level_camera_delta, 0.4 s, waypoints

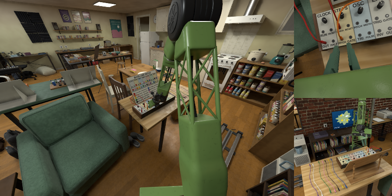R 28 587 706, -34 84 44, 77 -3 64, 22. Base. Head -2 35. Camera 1493, 0 57 82, 100 0 0

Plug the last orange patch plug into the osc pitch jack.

R516486505496493489500 B500500500 E499500
